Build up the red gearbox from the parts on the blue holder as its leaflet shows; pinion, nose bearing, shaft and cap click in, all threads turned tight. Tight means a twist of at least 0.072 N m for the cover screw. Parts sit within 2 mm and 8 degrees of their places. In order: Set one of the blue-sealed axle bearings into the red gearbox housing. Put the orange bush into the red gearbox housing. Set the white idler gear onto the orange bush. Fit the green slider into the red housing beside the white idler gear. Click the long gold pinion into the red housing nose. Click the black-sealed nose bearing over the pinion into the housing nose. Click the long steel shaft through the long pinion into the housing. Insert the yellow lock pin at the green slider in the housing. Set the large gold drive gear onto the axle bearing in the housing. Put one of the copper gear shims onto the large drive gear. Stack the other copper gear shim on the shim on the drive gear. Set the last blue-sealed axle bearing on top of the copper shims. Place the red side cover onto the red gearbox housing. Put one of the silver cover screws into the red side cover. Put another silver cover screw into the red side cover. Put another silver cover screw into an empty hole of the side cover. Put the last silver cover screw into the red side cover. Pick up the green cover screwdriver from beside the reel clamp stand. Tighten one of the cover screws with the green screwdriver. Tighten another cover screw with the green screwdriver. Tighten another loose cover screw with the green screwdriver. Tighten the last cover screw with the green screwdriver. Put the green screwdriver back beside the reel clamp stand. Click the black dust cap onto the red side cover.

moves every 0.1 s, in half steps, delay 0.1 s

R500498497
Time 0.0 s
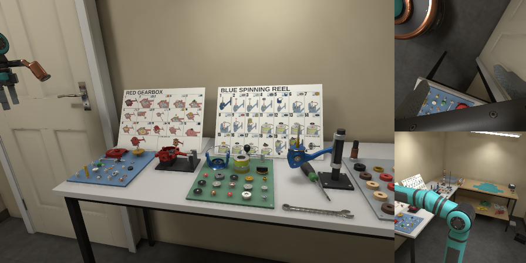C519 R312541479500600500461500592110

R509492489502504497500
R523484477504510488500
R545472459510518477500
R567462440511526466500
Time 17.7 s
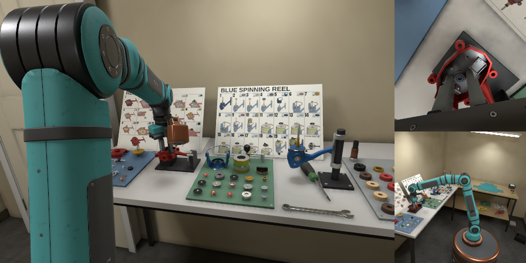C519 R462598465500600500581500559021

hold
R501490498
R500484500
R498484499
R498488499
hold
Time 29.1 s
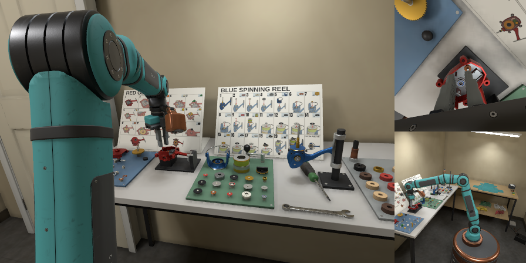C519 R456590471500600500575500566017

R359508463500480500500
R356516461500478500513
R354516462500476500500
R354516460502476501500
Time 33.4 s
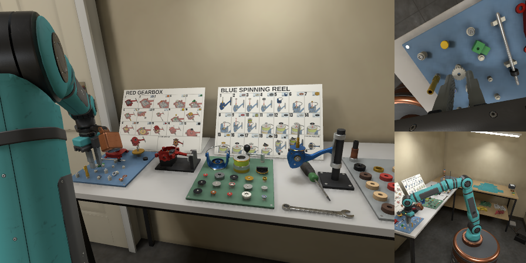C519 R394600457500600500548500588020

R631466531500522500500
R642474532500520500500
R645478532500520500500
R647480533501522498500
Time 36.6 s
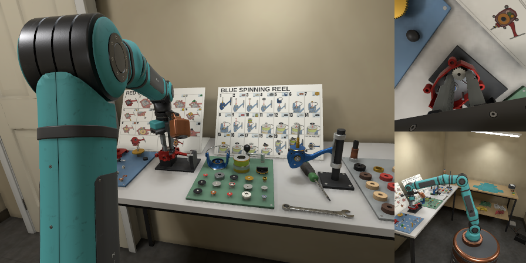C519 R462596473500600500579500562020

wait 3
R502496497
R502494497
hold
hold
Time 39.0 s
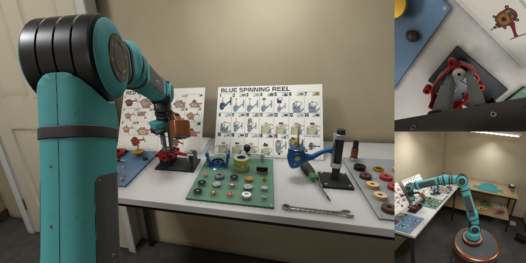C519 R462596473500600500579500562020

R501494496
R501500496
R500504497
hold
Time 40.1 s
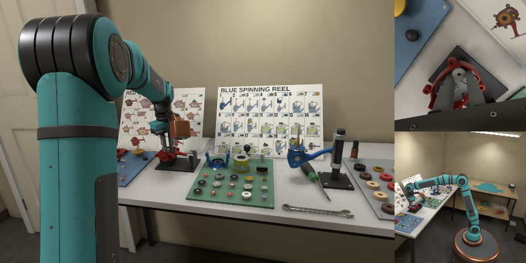C519 R462597473500600500579500562020

hold
R501498498500500500504
hold
R501498498
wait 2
R501476498
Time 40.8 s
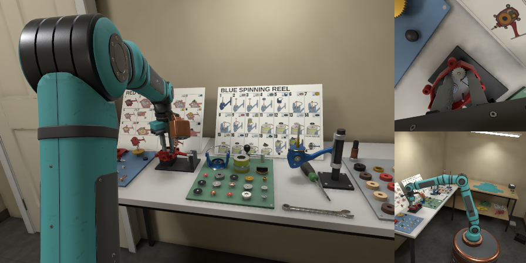C519 R462597473500600500579500562024

R498456499500496500500
R480446497500478500500
R455452496500458500500
R419470493500446500500
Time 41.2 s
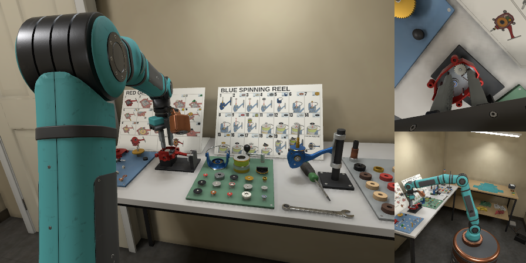C519 R461591473500600499575500566024

R389488492500442500500
R369502492500442500500
R361510490500440500500
R358514491502438501500
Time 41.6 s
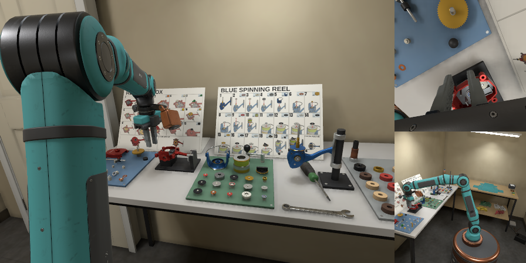C519 R443589472501600499550500586024

R356516489502434501500
R356516489502434501500
R356516489500434503500
R358518491499438502500
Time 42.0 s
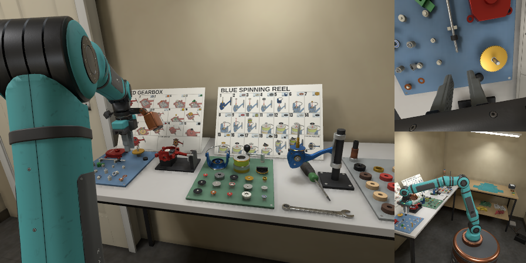C519 R421592471501600500517500599024

R359520489499442502500
R363524490500442500500
R376528490502440501500
R409532493500446503500
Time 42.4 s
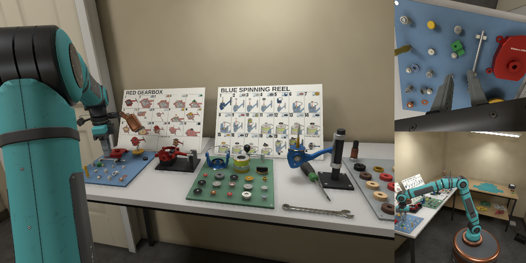C519 R398596470501600500483501599024

R445534495500456503500
R475522496
R492512497502486501500
hold
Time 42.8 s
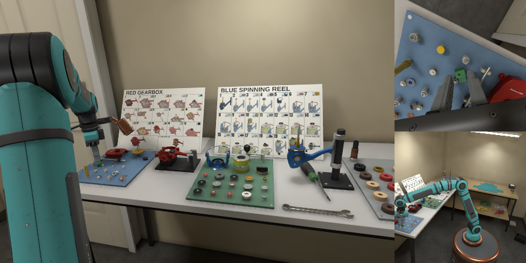C519 R389601470500600500461500592024

R500498497500498500500
hold
hold
R501510498500502500500
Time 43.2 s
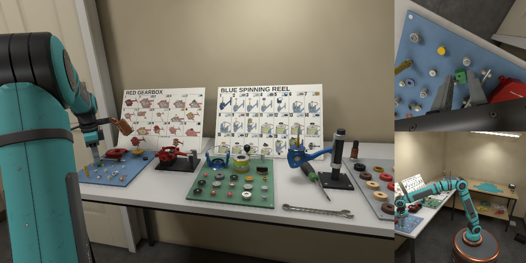C519 R389602470500600500460500592024

R501518498500504500500
R501520498
R501512498
hold
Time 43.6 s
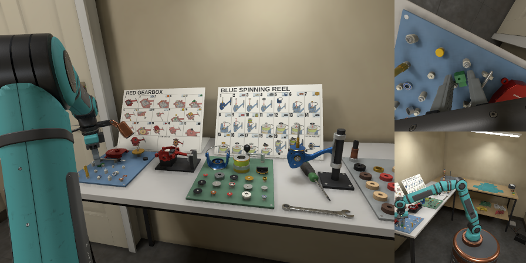C519 R389604470500600500461500592024

hold
R501498498500500500497
hold
R501496498500500500497
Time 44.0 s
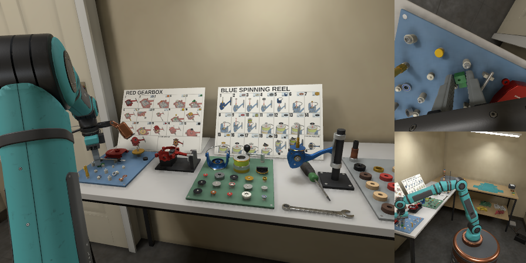C519 R389605470500600500462500592021

hold
R501496498502500501497
hold
hold
hold
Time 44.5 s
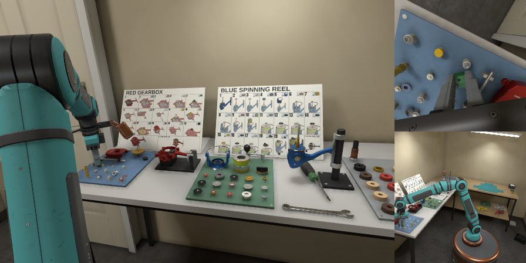C519 R389605470500600500462500592017

R501482498500494500500
R504466498500484500500
R517458498500460500500
R537458498500436500500
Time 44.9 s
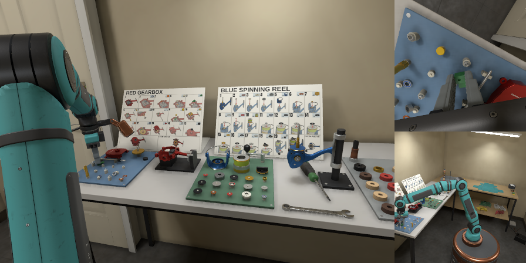C519 R389602470500600500457500590017

R568462500500418500500
R597464502500410500500
R617466503500410500500
R626472504500410500500
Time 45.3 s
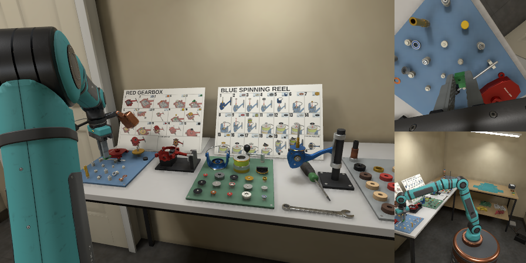C519 R400597470500600500423500564017

R626476504500408500500
R623478505500406500500
R622476503500402500500
R622478503500400500500
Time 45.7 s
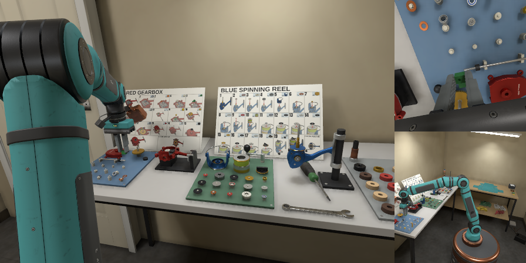C519 R419593471500600500402500518017

R622478503500400500500
R622478503500400500500
R623478505502404501500
R626478504502408501500
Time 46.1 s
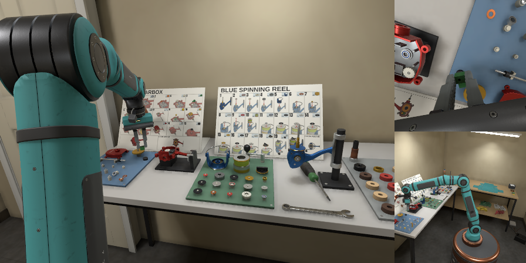C519 R438590472500600499407500464017

R629480504501408498500
R624486503501408498500
R606494501500408500500
R580504501500412500500
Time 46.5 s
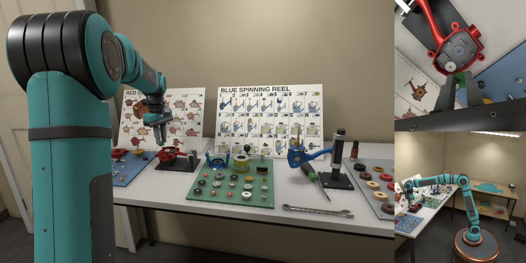C519 R458588473500600500436500423017

R550514501498428499500
R527520498498450499500
R511518499500472500500
hold
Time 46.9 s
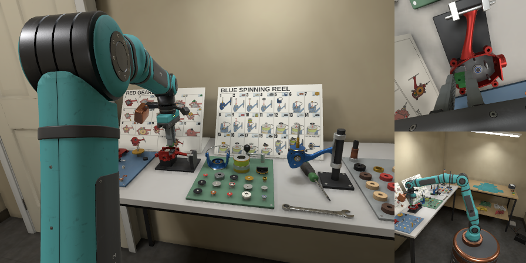C519 R466590473500600500467500405017

R501502498
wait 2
R500502497
R500508497
R500512497
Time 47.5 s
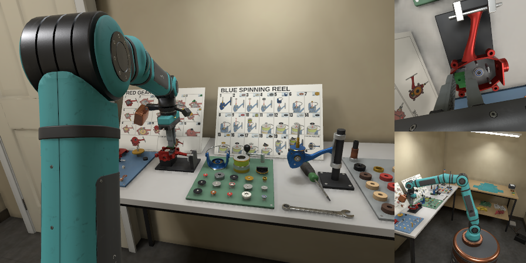C519 R467591473500600500473500404017

R500512497
R500510497
R501508498
hold
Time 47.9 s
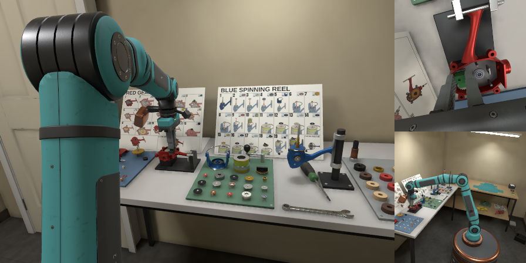C519 R466594473500600500473500404017

R501502498500498500500
hold
hold
hold
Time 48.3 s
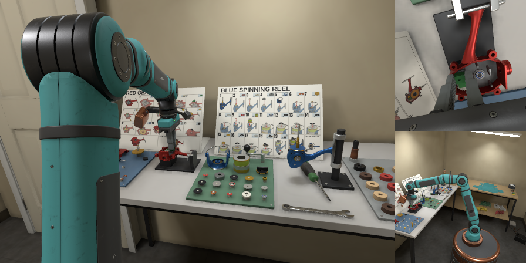C519 R466594473500600500473500404017

R500498500
R500494500
hold
R500496497
R500498497
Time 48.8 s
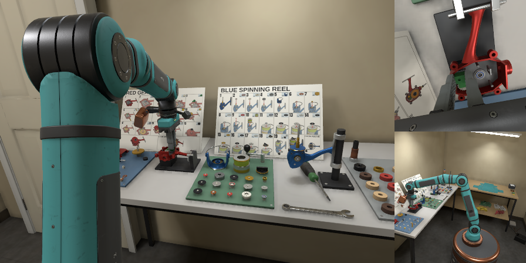C519 R466594473500600500473500404017

R500502497
R501502498
hold
hold
R502498497
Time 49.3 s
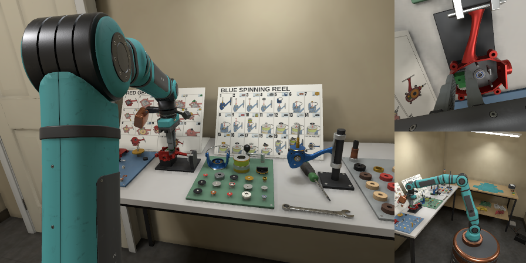C519 R466594473500600500473500404017

R502494497
hold
R502496497
R501500498
R501502498
R501502498
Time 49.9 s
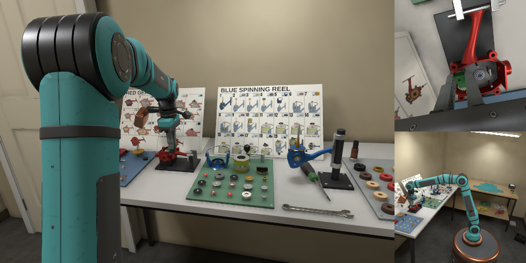C519 R466594473500600500473500404017

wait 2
R500498497
R497494498
hold
R498496499
R500498497
R501502498
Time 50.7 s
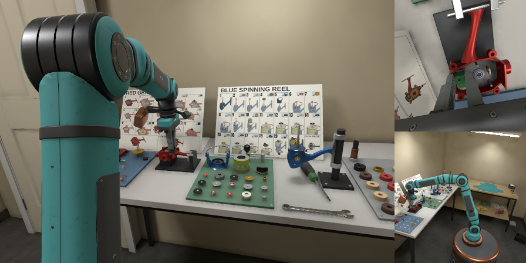C519 R466594473500600500473500404017

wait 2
R503498500
R503494500
hold
R504496498
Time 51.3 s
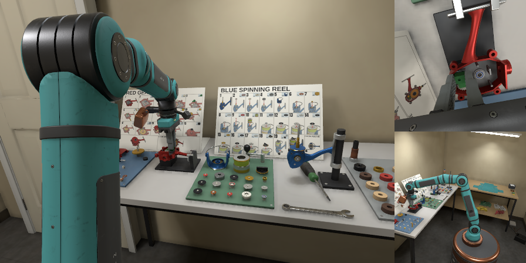C519 R466594473500600500473500404017

R502500497
R501502498
hold
hold
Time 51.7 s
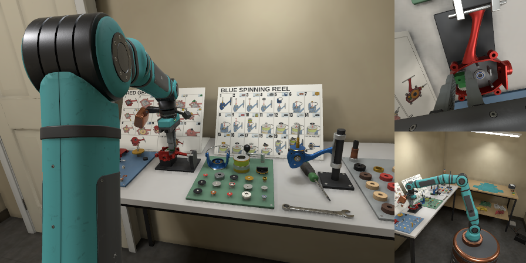C519 R467594473500600500473500404017

R502498497
R502494497
hold
R501496496
R501500496
R500502497
R501502498
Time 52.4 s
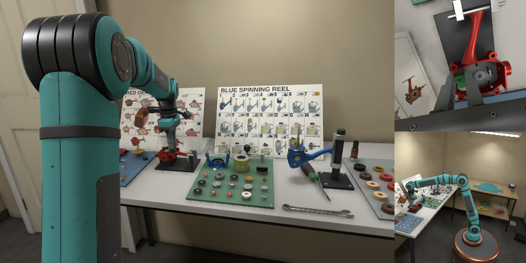C519 R467594473500600500473500404017

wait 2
R498498499
R497494500
hold
R497496500
R498500499
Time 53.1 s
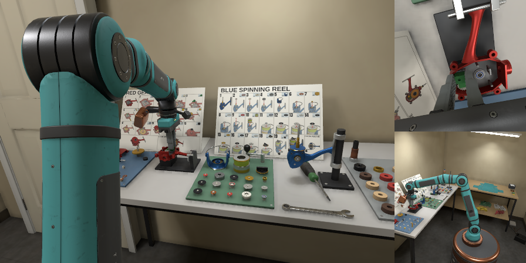C519 R466594473500600500473500404017

hold
R501502498
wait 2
R502498497
R502494494
hold
R501496496
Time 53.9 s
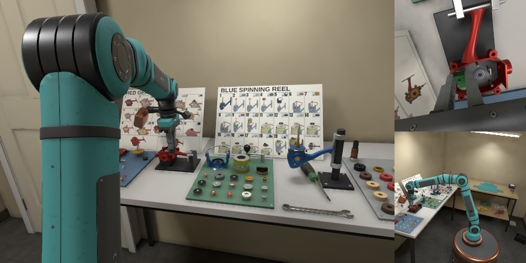C519 R466594473500600500473500404017

R502498497
R501502498
hold
hold
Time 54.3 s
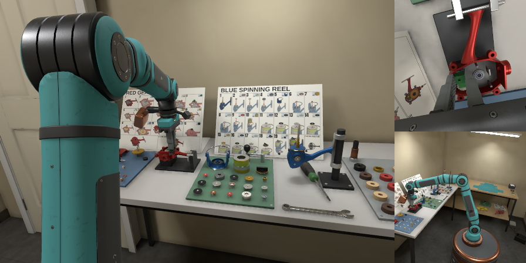C519 R466594473500600500473500404017

R500498500
R502494501
hold
hold
R501500498
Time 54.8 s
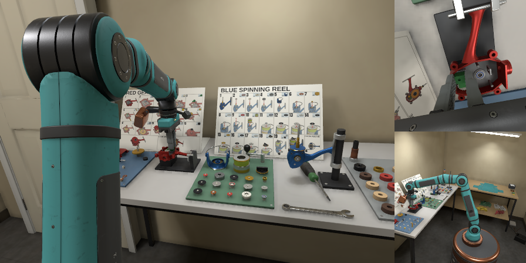C519 R466594473500600500473500404017

R501502498
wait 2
R501498498
R502494497
hold
R502496497
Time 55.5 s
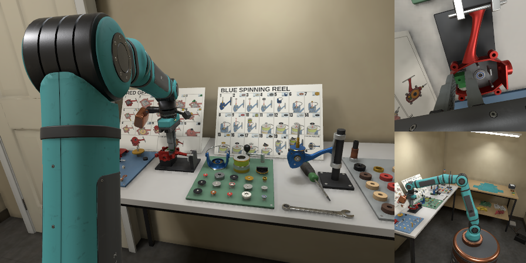C519 R466594473500600500473500404017

R502498497
R501502498
R501502498
hold
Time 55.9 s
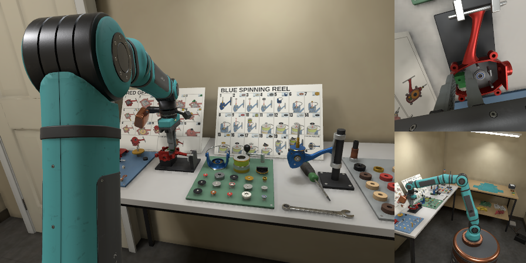C519 R467594473500600500473500404017

hold
R500498497
R497494498
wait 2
R500498497
R500502497
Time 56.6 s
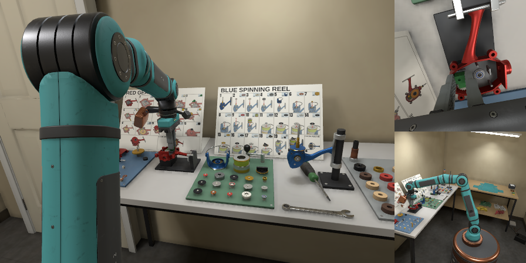C519 R466594473500600500473500404017

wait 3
R502496497
R502494497
hold
R502496497
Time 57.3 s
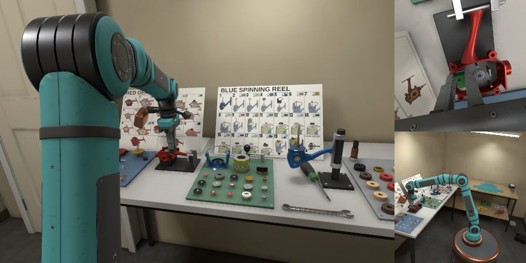C519 R466594473500600500473500404017

R502500497
R501502498
R501502498
hold
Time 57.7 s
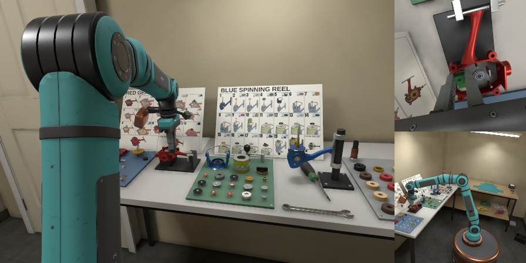C519 R466594473500600500473500404017

hold
hold
R500500500
hold
hold
hold
R500500500
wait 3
R501498498505502504500
R501494498509502507500
R501494498514502511500
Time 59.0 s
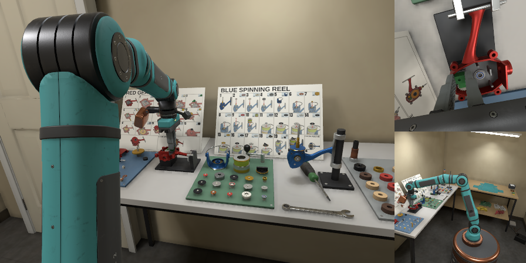C519 R466594473499600501473501404017

R502494497515500509500
R501494498512500507500
R501498498
R500500497503500502500
